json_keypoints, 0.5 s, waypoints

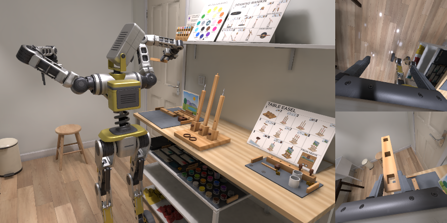R 293 -489 471, 80 13 -58, 0 -98 -22, 36. L 382 315 329, 0 0 -100, 0 -100 0, 110. Base. Camera -1312 499 612, 80 -52 -29, -54 -84 3
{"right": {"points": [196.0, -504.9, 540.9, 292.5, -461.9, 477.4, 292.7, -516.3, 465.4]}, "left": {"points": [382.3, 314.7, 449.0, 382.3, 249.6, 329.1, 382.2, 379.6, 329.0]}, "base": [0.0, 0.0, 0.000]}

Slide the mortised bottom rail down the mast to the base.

{"right": {"points": [194.9, -504.9, 541.0, 291.7, -466.8, 476.9, 291.9, -511.4, 467.0]}, "left": {"points": [381.6, 314.6, 449.3, 381.8, 249.6, 329.3, 381.7, 379.6, 329.3]}, "base": [-89.5, 0.0, 0.000]}
